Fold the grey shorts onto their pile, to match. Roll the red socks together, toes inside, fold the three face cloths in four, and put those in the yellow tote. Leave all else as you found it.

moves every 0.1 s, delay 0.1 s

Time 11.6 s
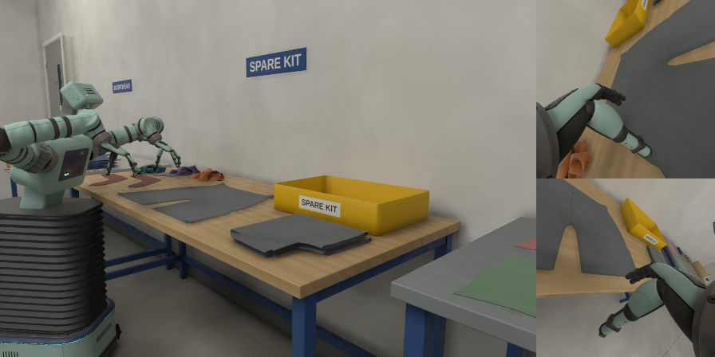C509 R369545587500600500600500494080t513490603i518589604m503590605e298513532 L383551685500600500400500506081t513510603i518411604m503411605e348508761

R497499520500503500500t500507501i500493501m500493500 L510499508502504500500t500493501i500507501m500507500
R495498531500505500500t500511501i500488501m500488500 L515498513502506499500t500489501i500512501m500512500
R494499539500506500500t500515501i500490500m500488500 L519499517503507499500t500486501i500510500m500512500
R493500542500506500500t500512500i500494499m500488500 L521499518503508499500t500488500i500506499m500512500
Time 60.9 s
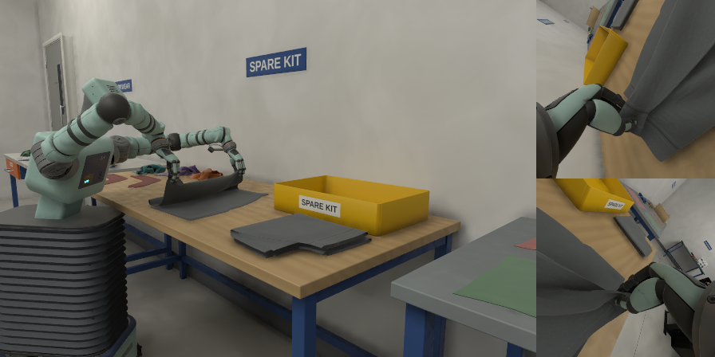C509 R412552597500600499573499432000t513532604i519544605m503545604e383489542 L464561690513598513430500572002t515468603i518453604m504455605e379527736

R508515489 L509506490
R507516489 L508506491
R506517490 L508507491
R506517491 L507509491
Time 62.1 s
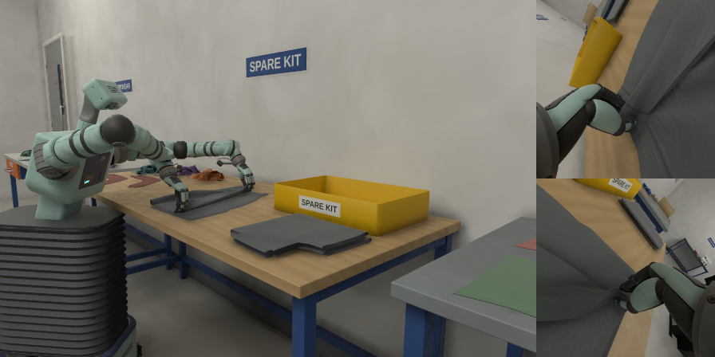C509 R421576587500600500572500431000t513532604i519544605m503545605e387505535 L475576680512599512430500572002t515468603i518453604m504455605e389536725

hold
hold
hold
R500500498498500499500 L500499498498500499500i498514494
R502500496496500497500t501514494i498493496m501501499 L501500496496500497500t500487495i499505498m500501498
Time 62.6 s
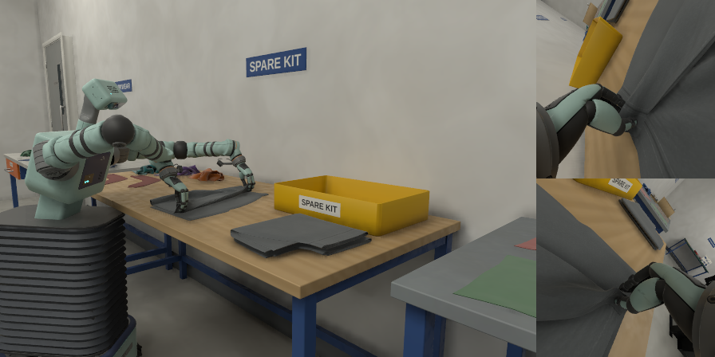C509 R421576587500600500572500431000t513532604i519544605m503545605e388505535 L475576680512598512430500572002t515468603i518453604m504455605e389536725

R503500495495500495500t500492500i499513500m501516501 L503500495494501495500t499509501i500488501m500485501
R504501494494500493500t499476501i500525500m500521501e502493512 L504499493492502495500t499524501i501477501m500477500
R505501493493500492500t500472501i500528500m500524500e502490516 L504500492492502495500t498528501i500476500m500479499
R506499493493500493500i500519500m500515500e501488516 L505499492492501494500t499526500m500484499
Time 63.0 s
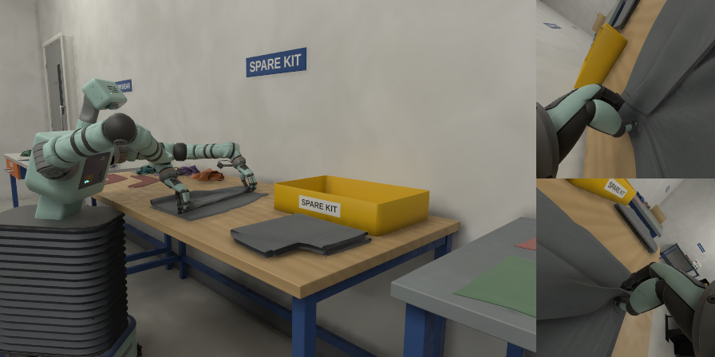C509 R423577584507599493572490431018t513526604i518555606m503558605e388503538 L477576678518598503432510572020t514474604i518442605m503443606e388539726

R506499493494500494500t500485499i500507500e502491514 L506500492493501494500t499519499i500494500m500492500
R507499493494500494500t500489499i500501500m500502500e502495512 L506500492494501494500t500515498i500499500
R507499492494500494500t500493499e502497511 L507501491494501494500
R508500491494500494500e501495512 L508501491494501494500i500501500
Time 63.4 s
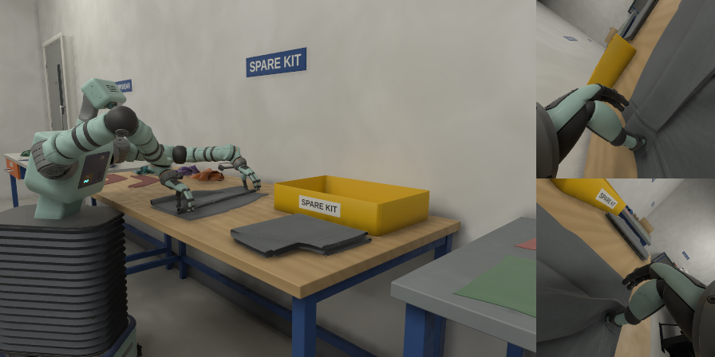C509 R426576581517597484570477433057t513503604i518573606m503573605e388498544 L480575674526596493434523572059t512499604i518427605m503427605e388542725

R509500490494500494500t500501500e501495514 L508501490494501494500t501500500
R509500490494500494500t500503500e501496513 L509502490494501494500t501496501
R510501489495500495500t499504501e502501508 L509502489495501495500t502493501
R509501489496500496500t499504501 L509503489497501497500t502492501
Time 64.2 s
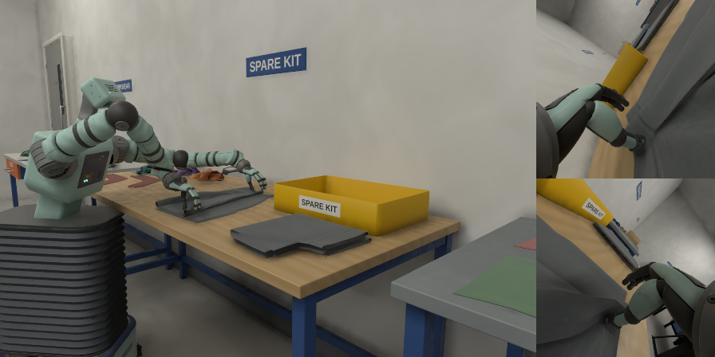C509 R433575574528592473567461436057t513503604i518572606m503573605e387495548 L487574667536591481439538570056t512496603i518428605m503427606e391547718

R508500490 L507501489498500498500t502498501
R507499491499500498500 L507501489
R508500490 L508501489499500499500
R508500490 L508501489
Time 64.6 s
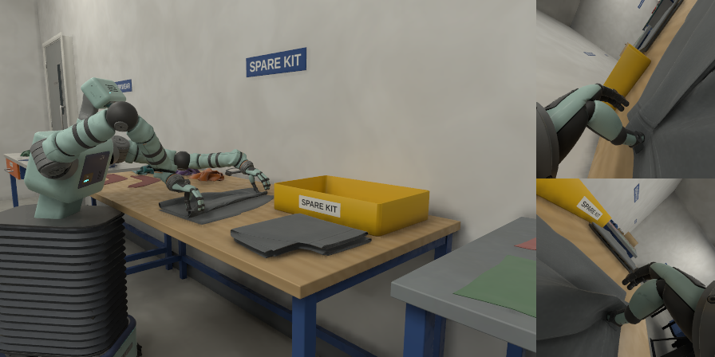C509 R437575570530591471565458437053t512507604i518572606m503573605e387495546 L491574662538590479440541569052t513492604i518428605m503427606e394548714

R507500492 L506501491t502501500
R505500494 L504501493
hold
Rt500500501 Lt501501500
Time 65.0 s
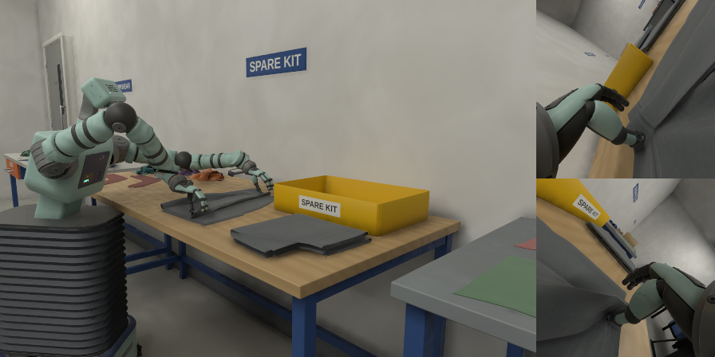C509 R440575567531591471565458437052t512508604i518572606m503573605e387496544 L494574659538590479441542569052t513492604i518428605m503427606e396548709

Lt501501500
R500500499 L499502498
R500499499t501500500 L499501498
R500493499t501499500 L499495498t500501501
R499486499 L499488498
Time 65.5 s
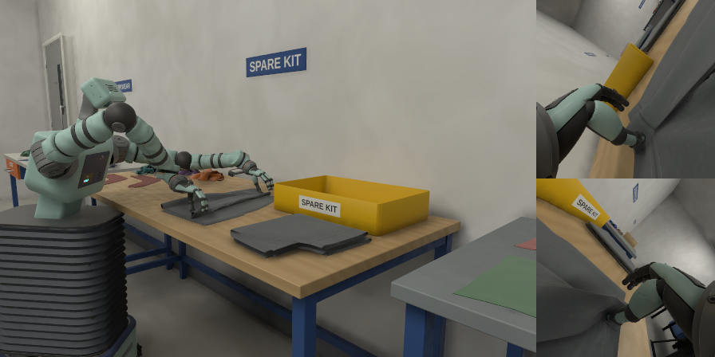C509 R440574567531591471565458437053t513507605i518572606m503573605e387496544 L494574659538590479441542569053t513493604i518428605m503427606e396548708

R498479500 L498479499t500501500
R498474501500500500500 L496473500
R497475503502500502500 L494474501502500501500
R497478505503500504500 L493478500504499503500t499500500
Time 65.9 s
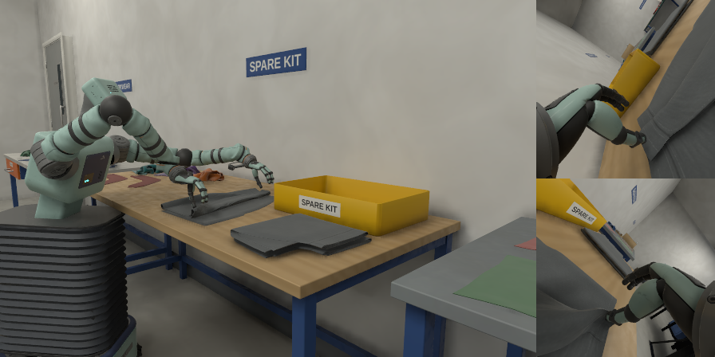C509 R440565567530591471566458437053t513507605i518572606m503573605e384490542 L494565659538590479441541569054t513494605i518428605m503427606e396544710

R497481509504500504500 L491481500504499504500
R496482513505500504500 L489481501504499505500
R495482518504500505500 L487482502505499505500e501482504
R494483522504500505500 L484483501505499504500
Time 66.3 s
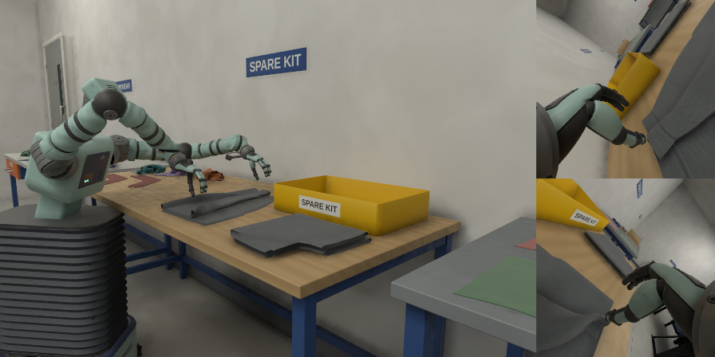C509 R439558571525594477568466435053t513507605i518572606m503573605e380486541 L491559659533593484438534570054t513494605i518428605m503427606e396538712

R494485526505500504500 L481485501504500504500
R493487530505500504500 L480486502504500505500
R492490533504500505500 L478489502505499505500
R491492535504500505500 L477491501504499504500
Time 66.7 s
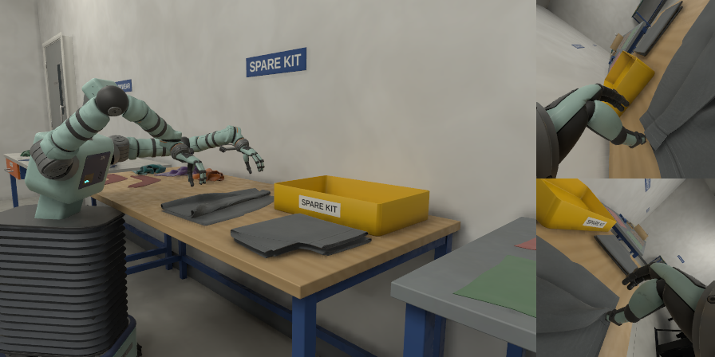C509 R436552584517597483570476433053t513507605i518572606m503573605e380483546 L482552661527596492435524572054t512494605i518428605m503427606e395531717

R492495530504500503500 L480494501503500504500
R494498522503500502500 L484497501503500503500
R497499511 L491498500
L497498499500500501500
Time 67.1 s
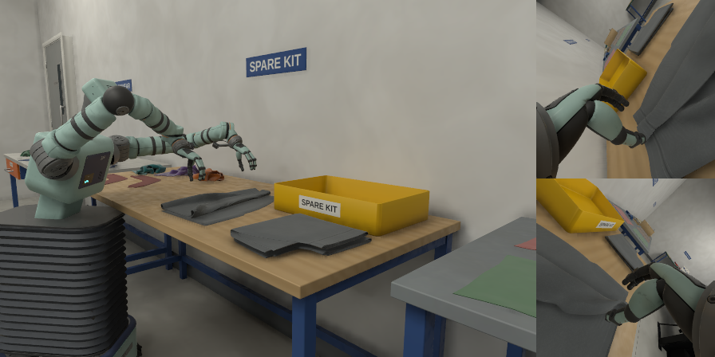C509 R433551597513598488571482432053t513507605i518572606m503573605e382483554 L475550662523597497433518572054t512494605i518428605m503427606e392527721

L499499499
hold
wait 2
L499498499
L500498499
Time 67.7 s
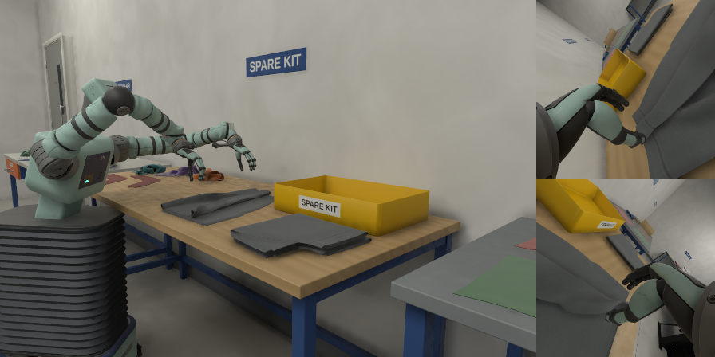C509 R433551597513598488571482432053t513507605i518572606m503573605e382483555 L475551662522598497433517572054t512494605i518428605m503427606e392527721

hold
L499498499
hold
hold
Re506510494
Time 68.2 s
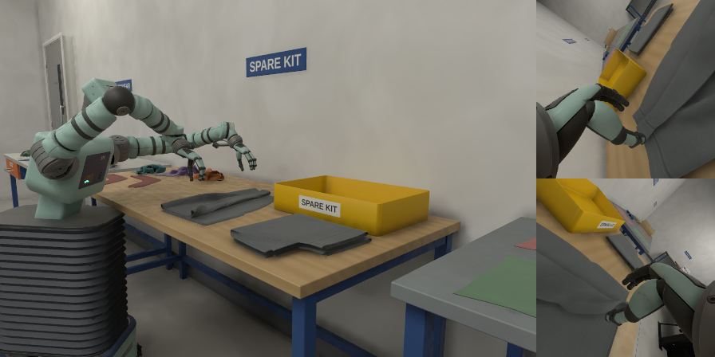C509 R433551597513598488571482432053t513507605i518572606m503573605e382483555 L475550662522598497433517572054t512494605i518428605m503427606e392527721

Re510517491
Re512522490
R500500503500499499500t500501500i500498500m500498500 L500499499t500501500
R504502511498498498500t500504500i500497500 L502502501498500498500t500494500i500504500m500502500
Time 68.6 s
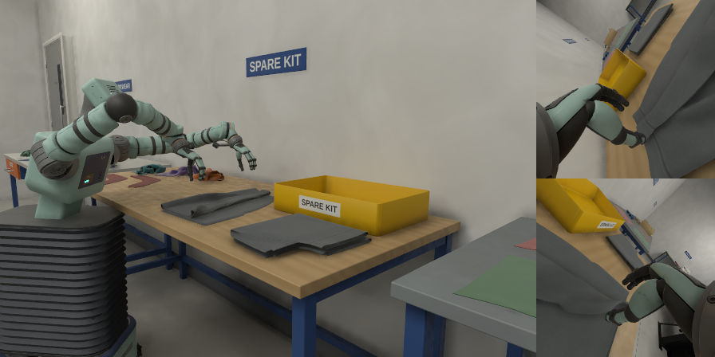C509 R433551597513598488571483432053t513507605i518572606m503573605e385488552 L475551662522598497433517572054t512494605i518428605m503427606e392527721

R508503522496497496500t500498500i500499500m500499500 L505505504496501496500t500500499i500501500m500501500
R512506532495496493500t500501500i500498500m500498500 L509508506494501494500t500496500i500503500m500502500
R515509537494496492500t500512498i500491499m500495499e506510544 L511511506493501493500t500501500i500499500
R515510536494495491500t500501500i500500499m500499500e504512544 L511512506493502492500
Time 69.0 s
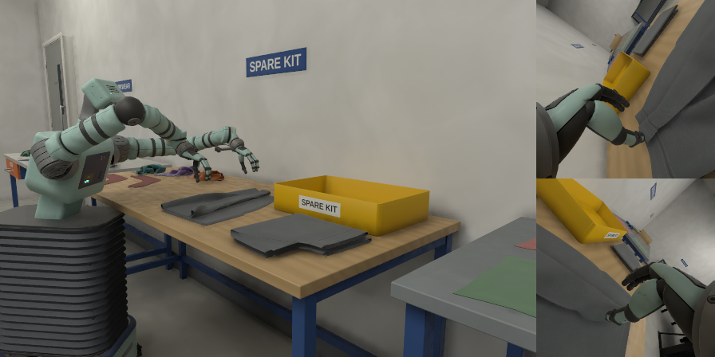C509 R437553606519597484572475436051t513507605i518570606m503571605e387491562 L478553663527596491435525572050t513492604i518430605m503428606e391531722

R513510532494494491500t500498500i500503500m500501500e504517538 L509512505493502492500t500501500i500499500
R511511527494495491500e503519534 L508511504493501493500
R510512523494495491500e502519530 L507512502492501493500
R508510518494494491500 L505511501492501492500
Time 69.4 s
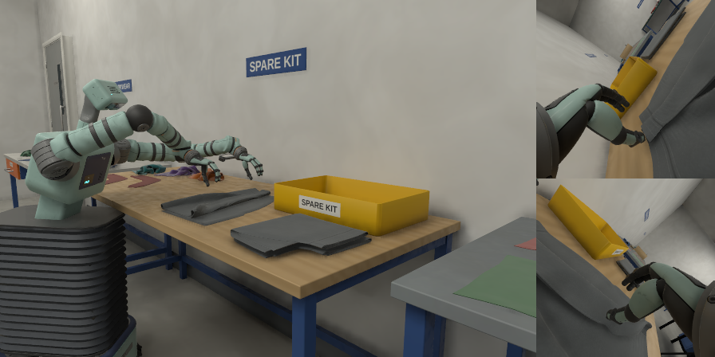C509 R445559621533591475572458445049t513509605i518571605m503570605e388496579 L484559665538590479441541569050t513492605i518429605m503429606e390539723

R505511513494495492500 L504512500493501493500
R502512507496496493500 L503511499495501494500
R500513503497497495500e505519505 L502511497497501496500
R500513500e507521500 L501510496498500498500
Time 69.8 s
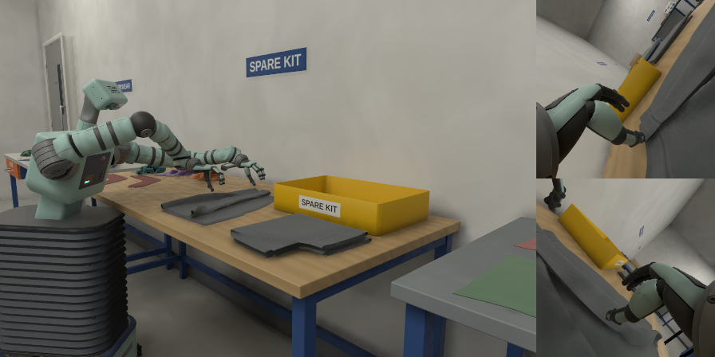C509 R447564627545585471571447454050t513508605i518571605m503570605e388502588 L486565665546584470446553566050t513492605i518429605m503429606e388548723

R501513498 L500511496
R501513497 L500511496
R501512497 L501510497
R502510497 L500506498
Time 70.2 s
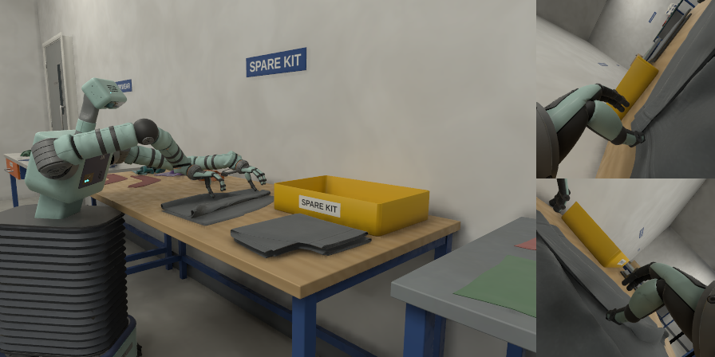C509 R448570626546584470570445454050t513508605i518571605m503570605e390508589 L487571664546583469447554565050t513492605i518429605m503429606e388552721

R501506497 L499503498
hold
hold
R499498499
hold
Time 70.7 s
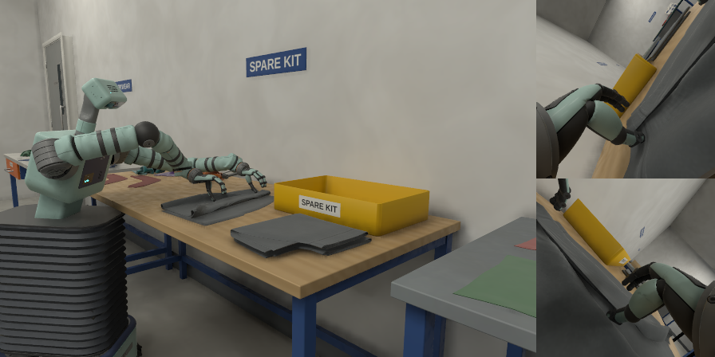C509 R449573626546584470570445454050t513508605i518571605m503570605e390510589 L488573664546583469447554565051t512492605i518429605m503429606e388554720

Rt500504500i500496500m500496500 L499498499t500496500i500505500m500505500
R500498498i500495500m500495500 L500498498t500495500
R501499497500500499500i500495500m500495500 L500499497500500499500t500495500i500505500m500505500
R502500496499500498500t500504500i500496500m500496500 L501499496499500499500t500496500i500504500m500504500
R503500496t500504500i500497500m500499500 L501499496499500499500t500496500i500503500
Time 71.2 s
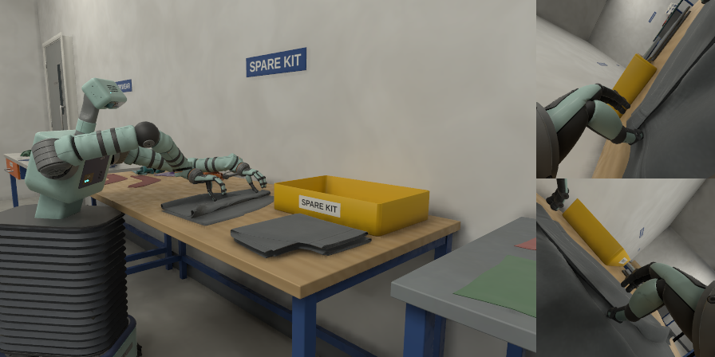C509 R450573625546583470570445455041t513512605i518566605m503565605e391511588 L488573663547583469447555565041t513488605i518434605m504434606e389554719

R503499496499500499500t500500499i500499500m500499500 L501499496499501498500t500499500i500501500
R503499495499500498500t500504499i500496500m500498500 L502500496t500496499i500503499m500502499
R502500495t500501500i500499500m500499500 L502500496499500499500t500499500i501500500m500500499
R502500496499499499500 L501499496498500499500i500499500m500499500
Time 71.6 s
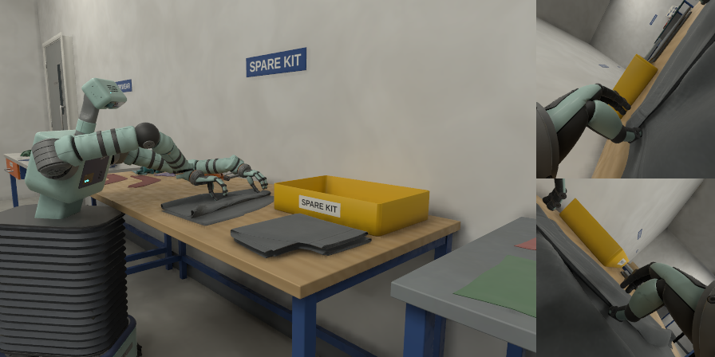C509 R451574623548582469569442455035t513515604i518563605m503563605e391511588 L490574662548581467449557565035t513485604i518438605m504437605e389556717

R502499497m500501500e499500504 L501499497
R501498497500500499500i500501500 L500499498500500499500t500501500
L499498498
hold
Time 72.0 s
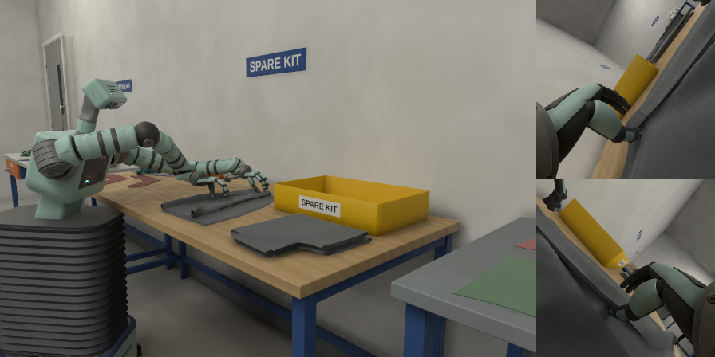C509 R453574622550581468568441456036t513515605i518563605m503564605e390511589 L491574661549580466449558564036t513485604i518436605m504436605e390557716

R499499499
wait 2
Rt500505500i500495500m500496500 Lt500495500i500504500m500505500
Rt500506500m500495500
Ri500495500m500495500 Lt500495500i500505500m500505500
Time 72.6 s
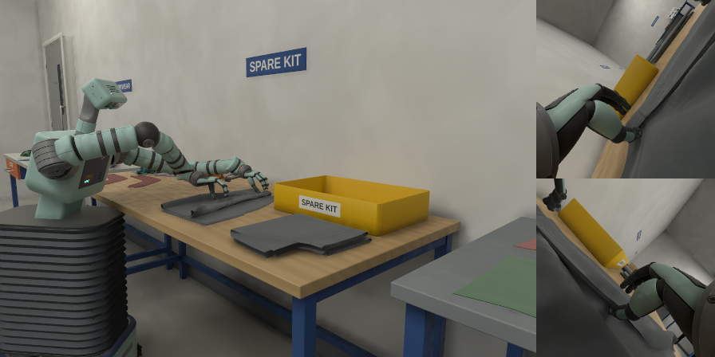C509 R453574622549581468568441456032t513517605i518561605m503562605e390511589 L491574661549580466449558564033t512484604i518438605m504438605e390557715

Rt499505500i500494500m500495500 Lt500496500i500504500m500505500
Rt499505500i500494500m500495500 Lt500496500i500504500m500505500
Rt500505500i500494500m500495500 Lt500496500i500504500m500505500
Rt500505500i500494500m500495500 Lt500496500i500504500m500505500
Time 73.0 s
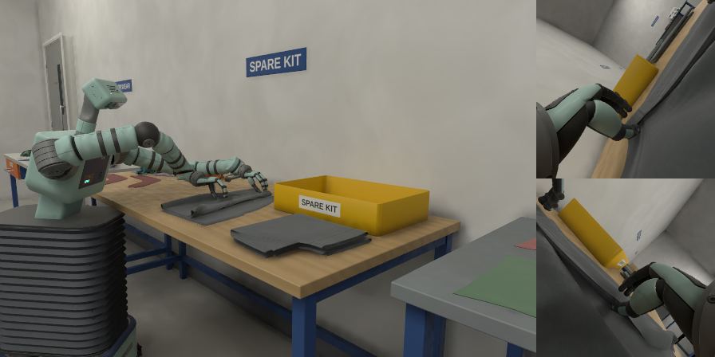C509 R453574622549581468568441456019t513523605i518554606m503556605e390511589 L491574661549580466449558564023t513479604i518443605m504444605e390557715

Rt500505500i500494500m500495500 Lt500496500i500504500m500505500
Rt500505500i500494500m500495500 Lt500496500i500504500m500506500
Rt500506500i500494500m500495500 Lt500495500i500504500m500506500
Rt500506500i500494500m500495500 Lt500495500i500505500m500506500
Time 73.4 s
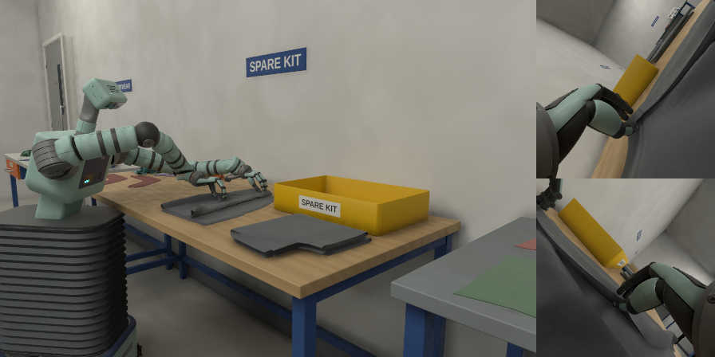C509 R453574622549581468568441456007t513529605i518547606m504550605e390511589 L491574661549580466449558564013t513475605i518448605m504451606e390557715

Rt500506500i500493499m500495500 Lt500495500i500505500m500506500
Rt500506500i500493498m500495500 Lt500495500i500505500m500506500
Rt500508499m500494500 Lt500495500i500505500m500506500
Rt500504499i500496499m500494499 Lt500495500i500505500m500506499
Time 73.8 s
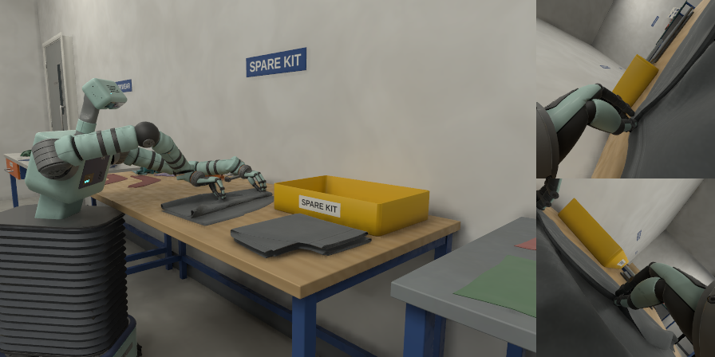C509 R453574622549581468568441456001t513532606i518544606m503546606e390511589 L491574661549580466449558564002t513470605i518453605m504457606e390557715

Rt500505498 Lt500494500i500505500m500504499
Rt501514496i499492497m500496497 Lt500493500i500506499
Rt501522493i498487495m501495497 Lt500491499i500506498
Rt502528489i497483493m501493496 Lt500491497i499505498m500503498
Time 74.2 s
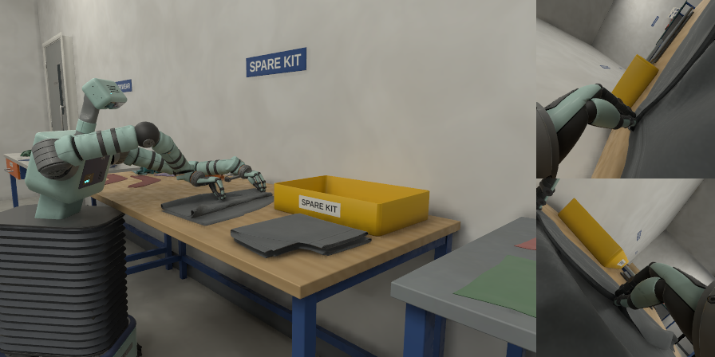C509 R453574622549581468568441456000t513532606i519544606m503543606e390511589 L491574661549580466449558564000t513466606i518458605m503461606e390557715

Rm501492495 Lt502482494i498510496m501506497
R499499499t502528489m500491495 Lt503476490i498515493m501508496
Lt503476490
Li499517492
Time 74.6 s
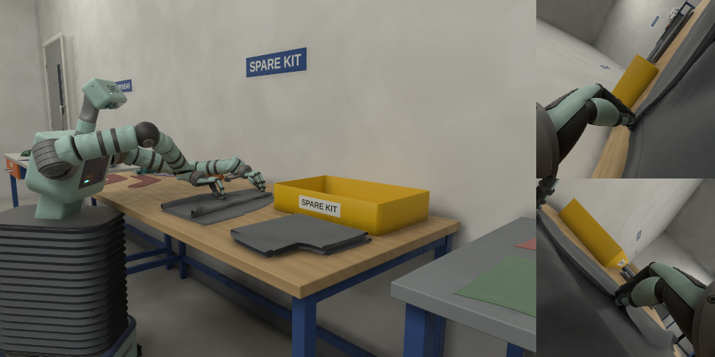C509 R453574622549581468568441456000t511532606i519543606m503543606e390511589 L491574661549580466449558564000t512463605i517458605m504463605e390557716

Ri497483492m501490495 L499498498
R499498499t506527489 L499498498
R500499498
L499499498
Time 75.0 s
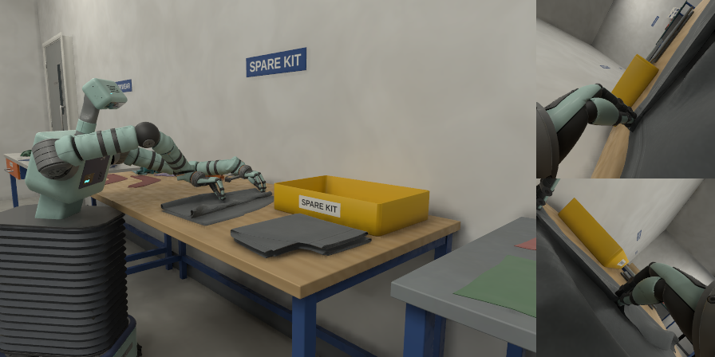C509 R453574622549581468568441456000t508535605i518541605m501544606e390511589 L491574661549580466449558564000t512461605i519459605m503463605e390557715

R500500498
R500500498 L499499498
L499499498
R500499498
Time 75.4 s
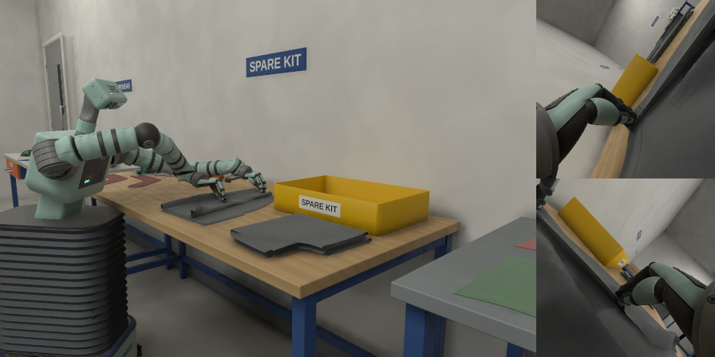C509 R453575622549581468568441456000t508535605i518541605m501544606e391511589 L491575660549580466450558564000t512461605i519459605m503463605e390557715

R500500498 L499498499
L500499499
hold
R500499499 L499498498i497514493
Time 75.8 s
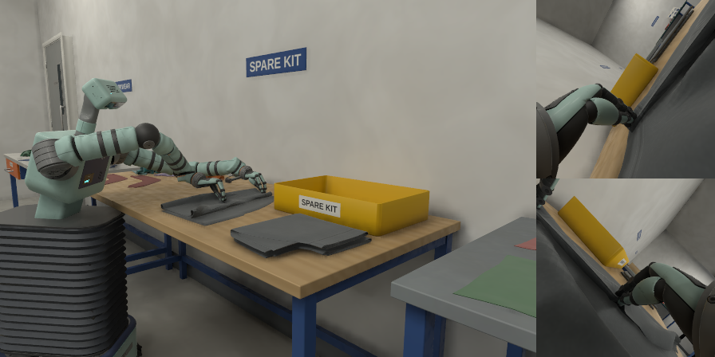C509 R454575621549581468568441456000t508535605i518541605m501544606e391512588 L492575660549580466449558564000t512460604i519460605m503463605e391557714

hold
Lm501506496
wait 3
R500497498 L499497498501499500500
R501495496501500502500e500497498 L500496497502499501500
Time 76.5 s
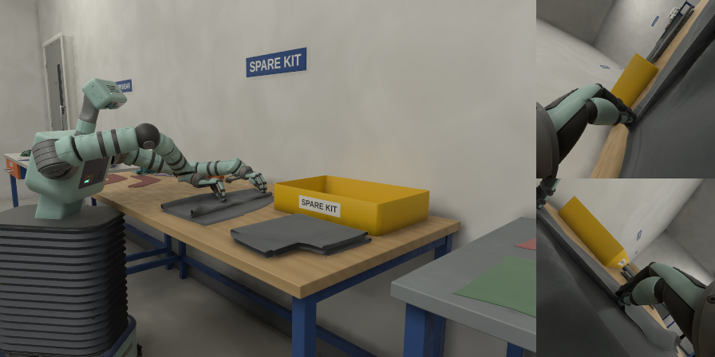C509 R454576621549581468568441456000t508535605i518541605m501544606e391512588 L492575660549580466449558564000t511460604i518460605m504463605e391557714

R502493495502500503500e500495497 L501494496503500502500
R503492494503500503500e501495494 L502492495504500502500
R504491494503500504500e501495492 L502491495504499501500
R504491494502500504500e501496493 L502492495504499502500
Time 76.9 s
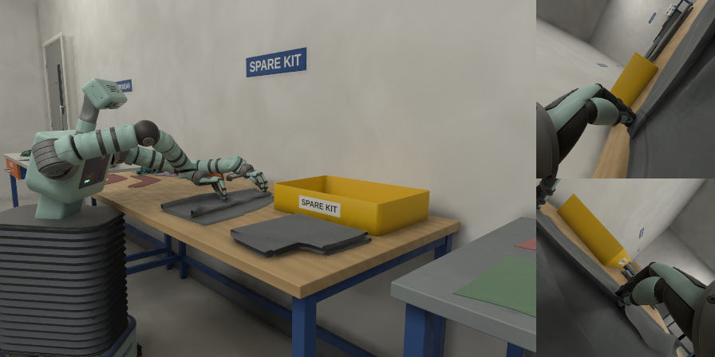C509 R455574620546583470570445455000t508535605i518541605m501544606e391509587 L493574659547583469448554566000t512460604i518460605m504463605e393554713

R503492495502500503500e500496495 L501493496504499502500
R501495496e501500498 L500495497503499501500i498514493
R500496498501500501500e500500499 L499496498
Re501503500
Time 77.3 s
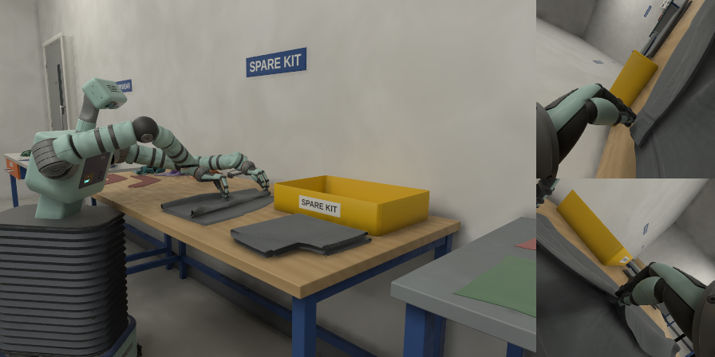C509 R457571618543586473573449453000t508535605i518541605m501544606e391506584 L494572657546585474446550568000t512460604i518460605m504463605e394550711

Lt501503500i500498500m500496500
R499498498
Lt501503500
Lt500499499i499504499m500498500
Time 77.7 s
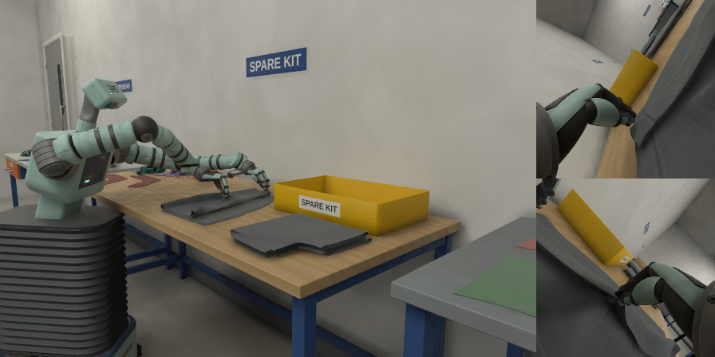C509 R457571618542587473573450453000t508535605i518541605m501544606e391506584 L494572657546585475445549568000t512460604i519456606m504461604e395550711

Lt500500499i500504500m499498501
R498498499 L497498499
hold
Lt500501500i500502500
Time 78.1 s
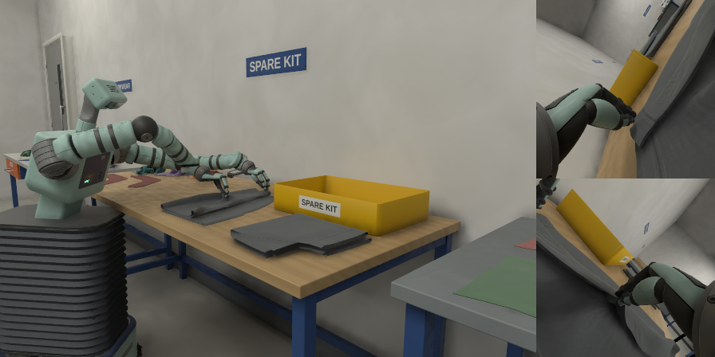C509 R457571618542587473573450453000t508535605i518541605m501544606e390506584 L494572657546585475445549568000t512461603i519457606m503460604e394550711

Lt500501500
Li500501500
Lt500500499i499502499
R499497498 L498496499
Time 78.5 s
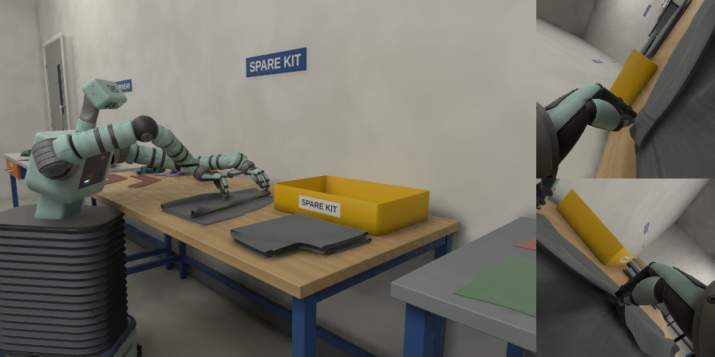C509 R457571618542587473573450453000t508535605i518541605m501544606e390505584 L494572657546585475445549568000t512461603i519457606m503461604e394550711

R500494497501501502500 L497494500501500501500t499501500i500501500
R501490496503501504500e500496497 L496493501502500502500t500499500i500501500
R502487494504501505500e499492495 L495492502503500502500
R503486493504501506500 L494491503503499502500t499500500i500501500
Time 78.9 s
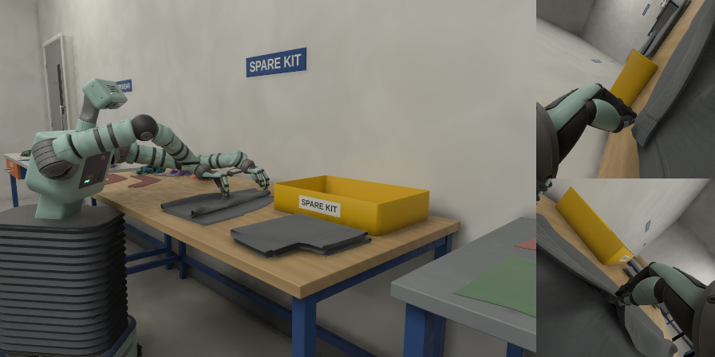C509 R457569617539588474574453451000t508535605i518541605m501544606e390504583 L494570658544586476445548568000t512462603i519458606m503461604e395549712

R504487492505501507500 L494492504503499503500i500501500
R505488491505502507500 L494494504t499501499m499497501
R506489491505502506500 L493496505502500502500
R506490491505502506500 L492497506502499502500m499498501
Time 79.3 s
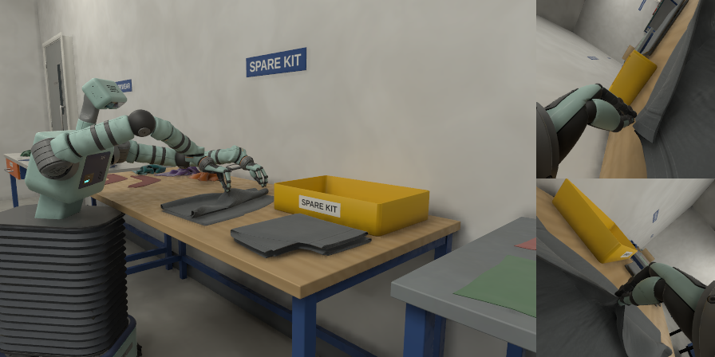C509 R459564614529593480577464447000t508535605i518541605m501544607e390500578 L492568660542589480443543570000t512461602i520457606m503460604e394546714

R506491490505502507500 L492498506502499502500
R507491489505502507500 L491499507502500502500e498495506
R507492489505502507500 L490500508502500502500t500499500
R506494489505502506500 L491500508
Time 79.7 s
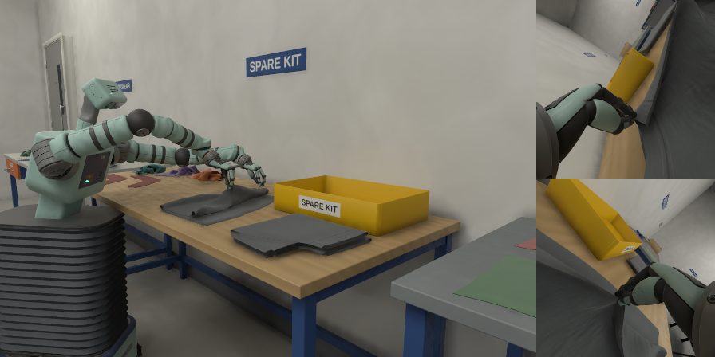C509 R462561611519597486578477442000t508535605i518541605m501544607e391500573 L489568663539590483441539570000t511462602i520457606m502458605e392544718

R505495491504502504500 L493500506501500501500
R503496494503501503500 L495499503m501500500
L497499501i499501500
Li499502499
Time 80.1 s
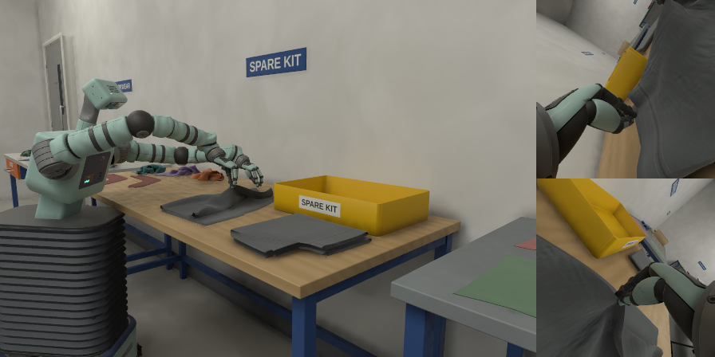C509 R465560608511599492578486439000t508536605i518541605m501545607e392501571 L486569666538591484440537571000t511462602i520457606m502458605e390543721

Lm500501499
hold
hold
Li500499500m500501500
R500499497 L498496499501500500500
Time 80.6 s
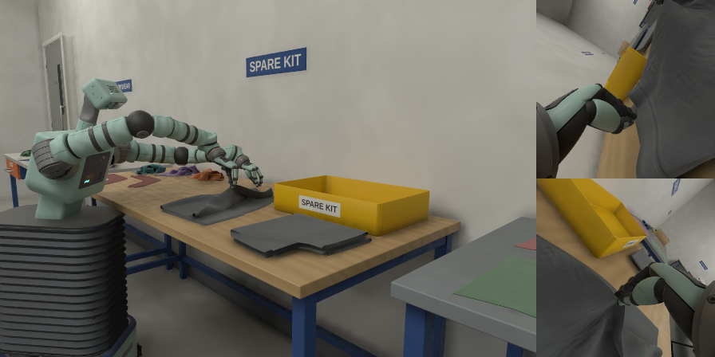C509 R465560608511599492578486439000t508536605i518541605m501545607e392501571 L486569666538591484440537571000t511463602i519460605m502459605e390543721

R504499495501500500500 L497494499502499501500
R507499493502501500500 L496491498502499502500
R510500491503501501500 L495489498503499503500i501499501
R511500490504500501500 L494489498504499504500
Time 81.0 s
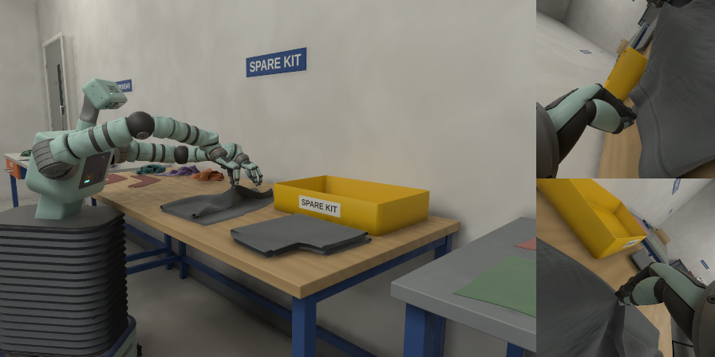C509 R467560606511599493578487439000t508536605i518541605m501545607e392502570 L485568666536592486439535571000t511463602i519460605m502459605e391541722

R511500490504500500500 L494488498504499504500
R509502491504501500500 L493488498504500504500
R508503492503501500500 L493489498503500503500
R507504493502500500500 L494489498503499502500
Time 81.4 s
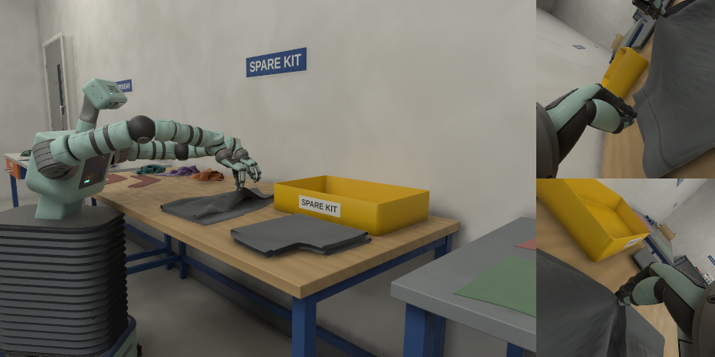C509 R472561603509600499578492437000t508536605i518540605m501545607e393506568 L483564666531595492436527572000t511462602i520458606m502459605e391537721

R507506494502500500500 L494490498503499502500
R506508494502500500500 L494490498502500502500i499501500m501501499
R505511494 L494491498502500502500
R505512495502500500500 L494492498502499502500
